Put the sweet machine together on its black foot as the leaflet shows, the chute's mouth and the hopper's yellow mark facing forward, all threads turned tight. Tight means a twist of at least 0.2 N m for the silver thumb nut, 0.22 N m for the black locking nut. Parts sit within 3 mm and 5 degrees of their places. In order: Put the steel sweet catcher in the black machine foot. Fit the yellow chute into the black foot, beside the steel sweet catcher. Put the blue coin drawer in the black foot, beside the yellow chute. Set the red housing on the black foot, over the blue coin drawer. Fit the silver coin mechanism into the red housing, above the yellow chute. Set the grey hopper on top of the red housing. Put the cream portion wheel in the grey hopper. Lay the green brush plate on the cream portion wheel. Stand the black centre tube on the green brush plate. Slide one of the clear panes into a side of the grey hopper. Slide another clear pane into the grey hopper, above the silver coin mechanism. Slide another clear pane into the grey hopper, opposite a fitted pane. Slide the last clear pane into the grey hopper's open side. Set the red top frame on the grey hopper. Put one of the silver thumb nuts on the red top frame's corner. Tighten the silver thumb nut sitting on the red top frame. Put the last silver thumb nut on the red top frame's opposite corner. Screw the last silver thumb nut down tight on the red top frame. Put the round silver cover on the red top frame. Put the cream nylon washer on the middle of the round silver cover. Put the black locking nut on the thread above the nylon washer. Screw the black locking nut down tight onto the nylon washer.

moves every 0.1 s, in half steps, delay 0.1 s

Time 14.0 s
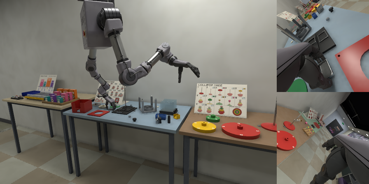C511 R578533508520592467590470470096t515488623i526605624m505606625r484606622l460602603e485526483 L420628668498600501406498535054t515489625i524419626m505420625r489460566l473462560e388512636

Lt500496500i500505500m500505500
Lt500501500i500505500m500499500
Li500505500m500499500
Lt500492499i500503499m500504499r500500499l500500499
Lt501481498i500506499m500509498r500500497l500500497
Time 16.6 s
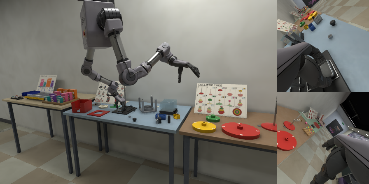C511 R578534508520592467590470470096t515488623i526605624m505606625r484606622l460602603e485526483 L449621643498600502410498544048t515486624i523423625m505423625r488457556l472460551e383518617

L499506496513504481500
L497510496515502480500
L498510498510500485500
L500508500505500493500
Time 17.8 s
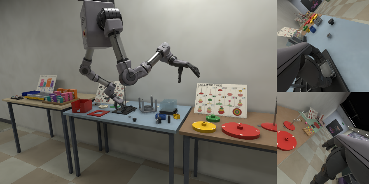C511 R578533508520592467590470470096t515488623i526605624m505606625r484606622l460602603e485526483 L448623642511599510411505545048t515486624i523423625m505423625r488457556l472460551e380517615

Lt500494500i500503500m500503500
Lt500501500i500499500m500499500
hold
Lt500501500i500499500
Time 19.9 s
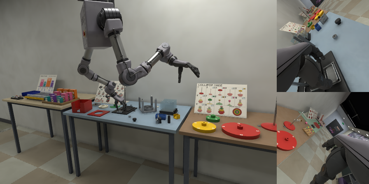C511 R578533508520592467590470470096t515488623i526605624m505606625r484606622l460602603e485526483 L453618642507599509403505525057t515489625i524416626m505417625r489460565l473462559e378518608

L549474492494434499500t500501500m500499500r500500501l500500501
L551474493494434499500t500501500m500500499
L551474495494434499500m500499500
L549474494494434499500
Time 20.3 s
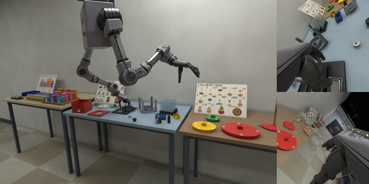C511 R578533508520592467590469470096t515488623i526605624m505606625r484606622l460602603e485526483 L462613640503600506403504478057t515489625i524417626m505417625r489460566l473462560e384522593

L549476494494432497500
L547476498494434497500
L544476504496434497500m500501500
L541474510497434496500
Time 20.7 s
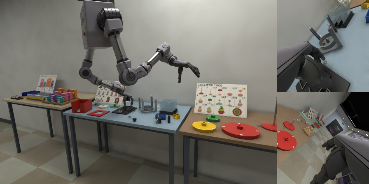C511 R578534508520592467590469470096t515488623i526605624m505606625r484606622l460602603e485526483 L472608640502600501424502435057t515489625i524417626m505416625r489460566l473462560e394524583

L536476517497434494500
L531476524497434494500
L528476532497434494500
L526474536497434494500
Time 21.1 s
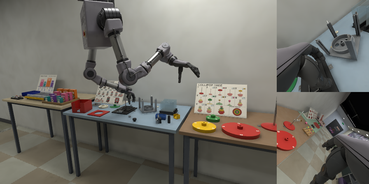C511 R578534508520592467590469470096t515488623i526605624m505606625r484606622l460602603e485526483 L480602645506600500470502405057t515489625i524417626m505417625r489460566l473462560e404527581

L523476537499434494500
L523476539501434494500
L523476539501436494500
L523476541501436492500
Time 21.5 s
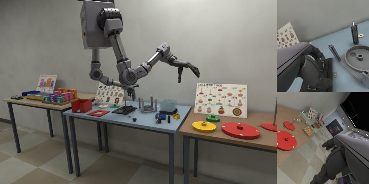C511 R578533508520592467590469470096t515488623i526605624m505606625r484606622l460602603e485526483 L485597653511599504517502402057t515489625i524417626m505417625r489460566l473462560e417529586

L523476541501434492500
L523476539501436494500
L520480535501444496500
L516484530501454496500
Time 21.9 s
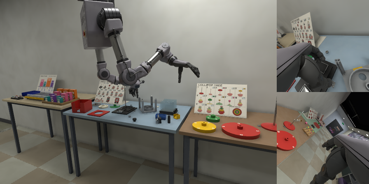C511 R578533508520592467590469470096t515488623i526605624m505606625r484606622l460602603e485526483 L490592661513599510555501417057t515489625i524417626m505417625r489460566l473462560e431528594

L510490517500472498500
hold
hold
hold
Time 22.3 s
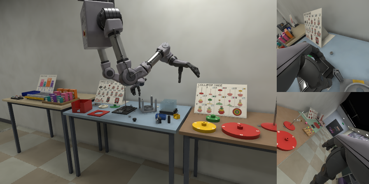C511 R578534508520592467590470470096t515488623i526605624m505606625r484606622l460602603e485526483 L491590664512598512569500428057t515489625i524417626m505417625r489460566l473462560e435528596

hold
B503496498
B507487495
B512477492
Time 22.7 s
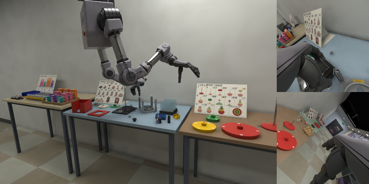C511 R579534506520592467590470469096t515488623i526605624m505606625r484606622l460602603e487526481 L494590663512599512568500427057t515489625i524417626m505417625r489460566l473462560e438528595

B517468490
B522460487
B526453484
L502500498 B529448482
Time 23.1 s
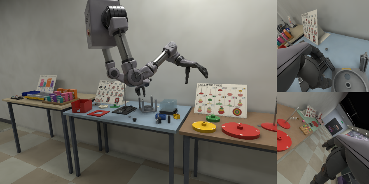C511 R591534492519592466589469466096t515488623i526605624m505606625r484606622l460602603e499526468 L510590651513599512566500425057t515489625i524417626m505417625r489460566l473462560e454528583

B531443481
B531442480
B532440480
B533439480
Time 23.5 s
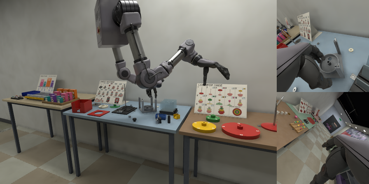C511 R609534466517592465587470461096t515488623i526605624m505606625r484606622l460602603e517526447 L537590629513599511561500421057t515489625i524417626m505417625r489460566l473462560e479528565

B532442480
B529446481
B526450483
B523457486
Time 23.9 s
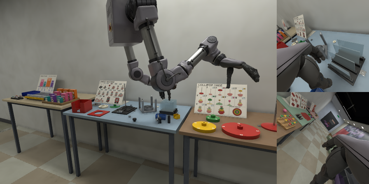C511 R627533439515592464585470456096t515488623i526605624m505606625r484606622l460602603e532526426 L564590606514599510557500418057t515489625i524417626m505417625r489460566l473462560e501528546

B520464488
B516473490
B510482493
B505491497
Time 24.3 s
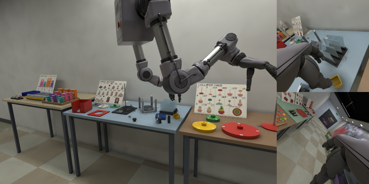C511 R637533421514592464583469453096t515488623i526605624m505606625r484606622l460602603e540526414 L581590590514599509554500416057t515489625i524417626m505417625r489460566l473462560e513528535

hold
hold
hold
hold
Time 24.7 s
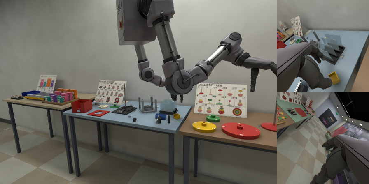C511 R637534421513592464583470453096t515488623i526605624m505606625r484606622l460602603e541526414 L580590590514599510554500416057t515489625i524417626m505417625r489460566l473462560e513528534

hold
R500506500e500506500 L500506500e500506500
R500522500e500522500 L500522500e500522500
R500538500e500538500 L500538500e500538500
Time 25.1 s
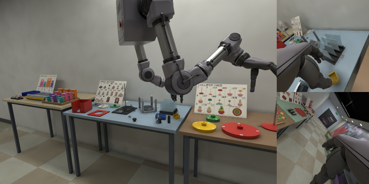C511 R637537421513592464583470453096t515488623i526605624m505606625r484606622l460602603e540528414 L581594590514599509554500416057t515489625i524417626m505417625r489460566l473462560e513529534

R500544500e500544500 L500544500e500544500
R500538500e502540500 L500538500e500540500
R500524500e502526500 L500522500e500528500
R500508500 L500508500
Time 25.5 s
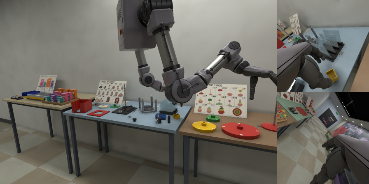C511 R637543421513592464583470453096t515488623i526605624m505606625r484606622l460602603e541536414 L581600590514599510554500416057t515489625i524417626m505417625r489460566l473462560e513538534

hold
hold
hold
L488522511500498500500
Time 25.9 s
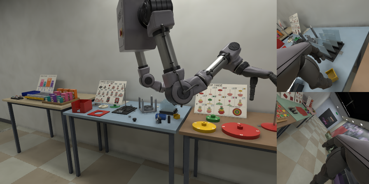C511 R637543421513592464583469453096t515488623i526605624m505606625r484606622l460602603e541536414 L581600590514599509554500416057t515489625i524417626m505417625r489460566l473462560e513538534

L480542517
L482548514500498500500
L495540505
L502524500
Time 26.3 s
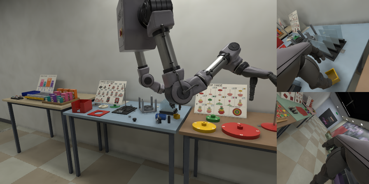C511 R637543421513592464583469453096t515488623i526605624m505606625r484606622l460602603e541536414 L578610593514598510555500417057t515489625i524417626m505417625r489460566l473462560e513538537

hold
hold
hold
hold
L500518500
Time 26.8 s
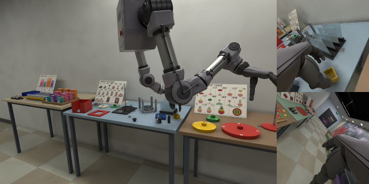C511 R637544421513592464583470453096t515488623i526605624m505606625r484606622l460602603e541536414 L578610593514598510555500417057t515489625i524417626m505417625r489460566l473462560e513538537

L500536500
L500546500
L500546500
L500544498
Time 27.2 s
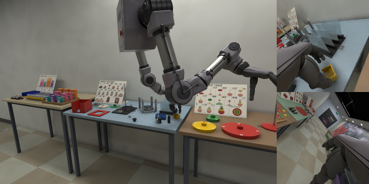C511 R637543421513592464583469453096t515488623i526605624m505606625r484606622l460602603e541536414 L578619593514599510555500417057t515489625i524417626m505417625r489460566l473462560e517537538

L500536498
L500520500
L500508500
hold
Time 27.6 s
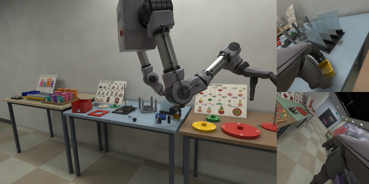C511 R637544421513592464583470453096t515488623i526605624m505606625r484606622l460602603e541536414 L578624593514598510555500417057t515489625i524417626m505417625r489460566l473462560e521536539

hold
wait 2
Lt500497500i500503500m500504500
Lt500495500i500505500m500505500
Lm500505500
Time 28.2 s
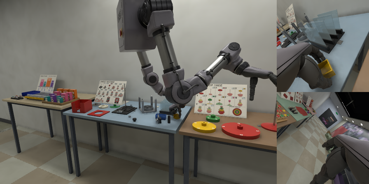C511 R637544421513592464583470453096t515488623i526605624m505606625r484606622l460602603e541536414 L578624592514598510555500417052t515487625i524420626m505420625r489460566l473462560e521536539

Lt500496500i500505500m500505500
Lt500496500i500505500m500505500
Lt500496500i500505500m500505500
Lt500496500i499505500m500505500
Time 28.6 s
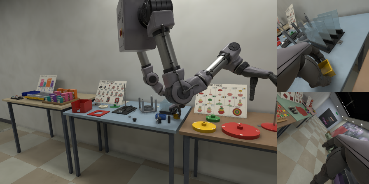C511 R637544421513592464583470453096t515488623i526605624m505606625r484606622l460602603e541536414 L578624592514598510555500417040t515482625i523426626m505427625r489460566l473462560e520536539

Lt500496500i499506500m500505500
Lt500495500i499506500m500505500
Lt500495499i500503499m500502499
Lt501483496i500507498m500506497r500500497l500500498
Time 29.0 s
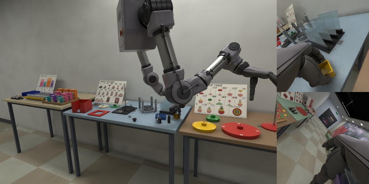C511 R637544421513592464583470453096t515488623i526605624m505606625r484606622l460602603e541536414 L578624592514598510555500417037t515481625i523430626m505429626r489460566l473462560e520536539

L500500500t503473492i499511496m500511495
L492486499500498500500t503471491i499514496m500513495r500500497l500500497
L478464499i499515496m500515495r500500497
L452448496500496500500t503472492i499516496r500500497l500500498
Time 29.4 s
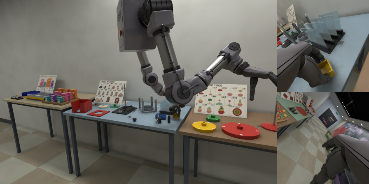C511 R637543421513592464583470453096t515488623i526605624m505606625r484606622l460602603e541536414 L576621592514598510556500417034t515478624i523429625m505429625r489460563l473462557e516537538

L422442496500492500500r500500497l500500498
L400440495500490500500r500500497l500500498
L392442496500490500500
L387448501500490500500r500499497l500499498
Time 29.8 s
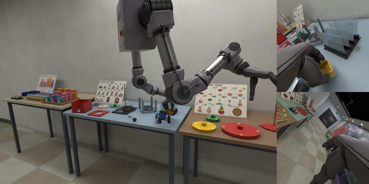C511 R637544421513592464583470453096t515488623i526605624m505606625r484606622l460602603e541536414 L557608591514598510561499421034t515479624i523430625m505430625r489460559l473462555e493539534

L386458511500490502500
L382470523500488502500
L381484532502486500500r500499499l500499498
L382494539502486500500
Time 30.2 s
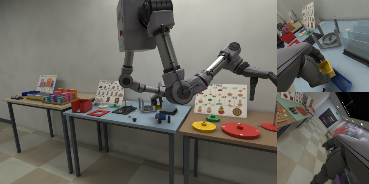C511 R637544421513592464583470453096t515488623i526605624m505606625r484606622l460602603e541536414 L532601595513598512568500426034t515479624i523430625m505430625r488459557l473461553e470535539

L384498541500486502500
L385500547500486502500
L388500552500486500500
L391500558500488500500
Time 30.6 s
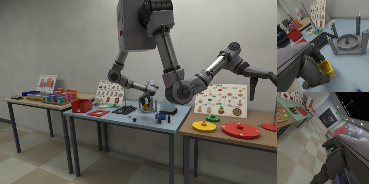C511 R637544421513592464583470453096t515488623i526605624m505606625r484606622l460602603e541536414 L505601607512598513576500434034t515479624i523430625m505430625r488458556l472460552e451524552

L395498563500488502500
L398500567500486502500
L400500569500486500500
L403504574500488500500
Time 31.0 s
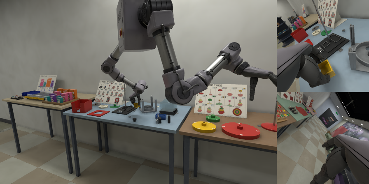C511 R637544421513592464583470453096t515488623i526605624m505606625r484606622l460602603e541536414 L482602621510598514582500442034t515479624i523430625m505430625r488458556l472460552e440508571

L409510581500488500500
L418520586500488500500
L425530591500488502500
L435536592500488502500
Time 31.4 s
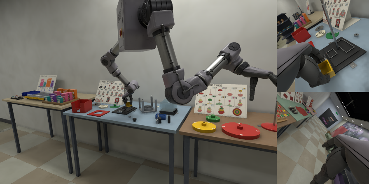C511 R637544421513592464583470453096t515488623i526605624m505606625r484606622l460602603e541536414 L467606638509598515586500449034t515479624i523430625m505430625r488458556l472460552e441500582

L444536587500490500500
L453532578500492500500
L464528562500494502500
L479518538500496502500
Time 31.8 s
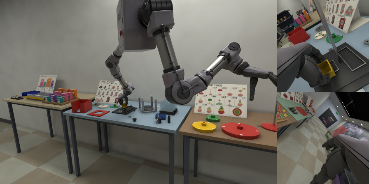C511 R637544421513592464583470453096t515488623i526605624m505606625r484606622l460602603e541536414 L457613655508599515589499454034t515479624i523430625m505430625r488458556l472460552e450507584

L490508513
hold
hold
hold
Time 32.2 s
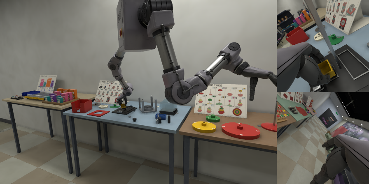C511 R637544421513592464583470453096t515488623i526605624m505606625r484606622l460602603e541536414 L455614656508599515589500455034t515479624i523430625m505430625r488458556l472460552e451508584

hold
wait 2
L500504500
L500508500
L500510500
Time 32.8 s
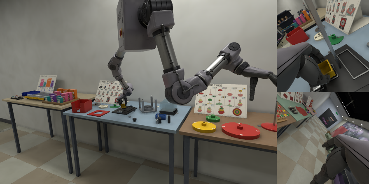C511 R637544421513592464583470453096t515488623i526605624m505606625r484606622l460602603e541536414 L455615656508599515589500455034t515479624i523430625m505430625r488458556l472460552e452509584

L498510500502500498500
L498510502
L498510502
L500510500
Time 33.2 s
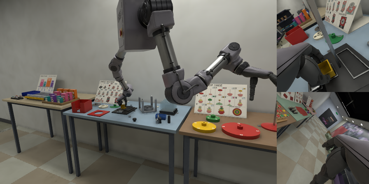C511 R637544421513592464583470453096t515488623i526605624m505606625r484606622l460602603e541536414 L455617657508598516589500455034t515479624i523430625m505430625r488458556l472460552e454512583

L500512500
L500512500
L500510500
L500508500
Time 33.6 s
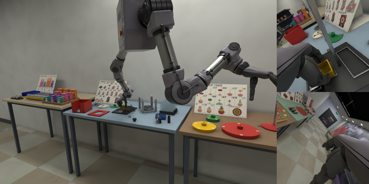C511 R637544421513592464583469453096t515488623i526605624m505606625r484606622l460602603e541536414 L455619657508598516589500455034t515479624i523430625m505430625r488458556l472460552e456514582

hold
L500500500
hold
hold
